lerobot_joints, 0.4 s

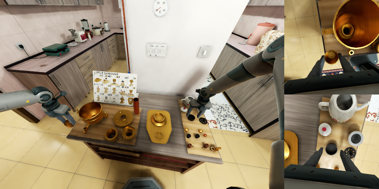R joints -66 147 7 96 -54 24 -147, 573 -433 854, 1 0 -100, -17 -98 0, 73. L joints 101 72 -122 108 -93 68 -154, 509 482 922, 0 0 -100, -17 -98 0, 58. Torso joints 779. Camera 138 -2 1509, 73 -3 -68, -4 -100 0
{"right_j1.pos": -65.8, "right_j2.pos": 146.6, "right_j3.pos": 7.3, "right_j4.pos": 96.0, "right_j5.pos": -53.8, "right_j6.pos": 24.3, "right_j7.pos": -147.2, "right_grip.pos": 57, "left_j1.pos": 100.9, "left_j2.pos": 71.8, "left_j3.pos": -121.6, "left_j4.pos": 107.6, "left_j5.pos": -93.4, "left_j6.pos": 68.3, "left_j7.pos": -154.4, "left_grip.pos": 45, "t1.pos": 778.5}

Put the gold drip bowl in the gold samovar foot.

{"right_j1.pos": -65.1, "right_j2.pos": 146.6, "right_j3.pos": 7.0, "right_j4.pos": 96.6, "right_j5.pos": -53.9, "right_j6.pos": 24.5, "right_j7.pos": -147.1, "right_grip.pos": 57, "left_j1.pos": 101.7, "left_j2.pos": 71.9, "left_j3.pos": -121.3, "left_j4.pos": 108.0, "left_j5.pos": -92.9, "left_j6.pos": 69.5, "left_j7.pos": -154.3, "left_grip.pos": 37, "t1.pos": 778.8}
